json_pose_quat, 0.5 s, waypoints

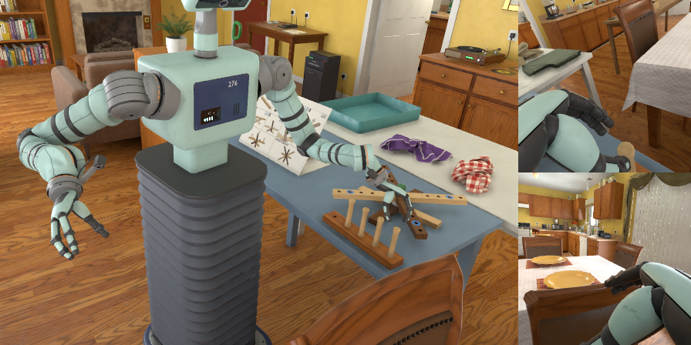R 272 -473 1111, 71 23 -66, 52 -81 28, 81, tips 13 -10 103, 18 89 104, 3 90 105. L 495 313 948, 40 -32 -86, -63 -78 0, 35, tips 13 -15 104, 20 -63 105, 5 -63 105. Base. Camera 932 -690 1606, -63 62 -47, 68 73 5
{"right": {"position": [0.272, -0.473, 1.111], "rotation": [0.014, 0.857, 0.310, 0.412], "gripper": 0.081, "thumb": [0.013, -0.010, 0.103], "index": [0.018, 0.089, 0.104], "middle": [0.003, 0.090, 0.105]}, "left": {"position": [0.495, 0.313, 0.948], "rotation": [0.089, 0.908, -0.321, 0.253], "gripper": 0.035, "thumb": [0.013, -0.015, 0.104], "index": [0.020, -0.063, 0.105], "middle": [0.005, -0.063, 0.105]}, "base": [0.000, 0.000, 0.000]}

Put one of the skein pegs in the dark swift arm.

{"left": {"position": [0.503, 0.305, 0.902], "middle": [0.005, -0.064, 0.105]}}
